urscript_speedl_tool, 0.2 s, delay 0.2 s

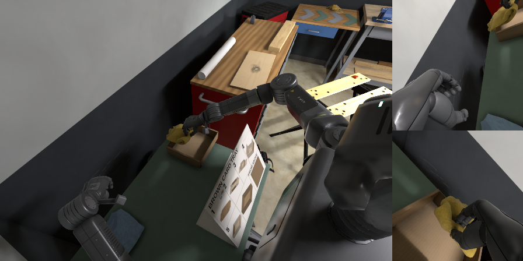R -51 790 645, -9 99 5, -97 -10 24, 3, tips 17 43 122, 21 62 126, 4 60 124, -12 55 122, -27 57 109. L -355 700 282, -11 99 8, 20 10 -98, 39, tips 15 -20 124, 21 -74 126, 4 -74 125, -12 -75 122, -27 -77 109. Base. Camera 1689, -2 76 65, 100 2 0

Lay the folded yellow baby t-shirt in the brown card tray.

speedl(in_tool([0.013, -0.038, 0.011, 0.16, 0.04, 0.00]), a=5) # right
rq_move(255) # right
set_thumb([0.000, 0.000, 0.000]) # right
set_index([0.000, 0.000, 0.000]) # right
set_middle([0.000, 0.000, 0.000]) # right
set_ring([0.000, 0.000, 0.000]) # right
set_little([0.000, 0.000, 0.000]) # right
speedl(in_tool([0.000, 0.000, 0.000, 0.00, 0.00, 0.00]), a=5) # left
rq_move(150) # left
set_thumb([0.000, 0.000, 0.000]) # left
set_index([0.000, 0.000, 0.000]) # left
set_middle([0.000, 0.000, 0.000]) # left
set_ring([0.000, 0.000, 0.000]) # left
set_little([0.000, 0.000, 0.000]) # left
set_base([0.000, 0.000, 0.00])
